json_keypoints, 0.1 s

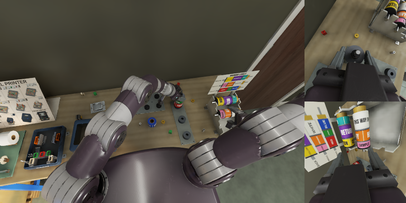R 306 -506 172, 77 -7 -64, -64 0 -77, 74. L 500 -276 143, 17 -64 -75, -97 -26 0, 59. Base. Camera 10 -15 906, 53 -9 -85, -16 -99 0
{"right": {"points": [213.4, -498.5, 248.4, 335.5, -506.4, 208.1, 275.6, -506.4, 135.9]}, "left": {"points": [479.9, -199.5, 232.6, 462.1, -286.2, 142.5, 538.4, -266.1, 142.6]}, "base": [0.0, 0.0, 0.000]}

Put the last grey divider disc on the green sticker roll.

{"right": {"points": [213.3, -498.5, 248.3, 335.5, -506.3, 208.2, 275.7, -506.3, 135.8]}, "left": {"points": [479.8, -200.6, 221.4, 464.6, -285.6, 130.3, 535.2, -266.9, 130.4]}}
